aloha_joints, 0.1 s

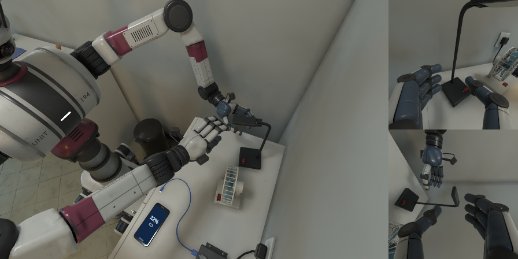R joints 105 12 62 95 -37 15 -38, 574 195 289, 38 89 -24, 7 23 97, 45, tips 0 -32 145, 23 30 146, 0 30 146, -23 30 146. L joints 117 41 0 101 116 -57 -87, 626 353 143, 88 -40 -24, -41 -91 3, 46, tips 0 33 145, 23 -31 146, 0 -31 146, -23 -31 146. Torso joints 275. Camera 693 -134 798, -32 49 -81, 89 44 -8
[2.039, 0.715, 0.003, 1.755, 2.018, -0.991, -1.519, 0.37, 0.000, 0.033, 0.145, 0.023, -0.031, 0.146, 0.000, -0.031, 0.146, -0.023, -0.031, 0.146, 1.834, 0.210, 1.074, 1.660, -0.648, 0.264, -0.665, 0.36, 0.000, -0.032, 0.145, 0.023, 0.030, 0.146, 0.000, 0.030, 0.146, -0.023, 0.030, 0.146, 0.275]

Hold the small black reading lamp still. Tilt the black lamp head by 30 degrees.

[1.889, 0.710, 0.099, 1.634, 1.992, -1.101, -1.530, 0.37, 0.000, 0.033, 0.145, 0.023, -0.031, 0.147, 0.000, -0.031, 0.147, -0.023, -0.031, 0.147, 1.680, 0.202, 1.159, 1.609, -0.762, 0.348, -0.675, 0.36, 0.000, -0.033, 0.145, 0.023, 0.031, 0.146, 0.000, 0.031, 0.146, -0.023, 0.031, 0.146, 0.275]
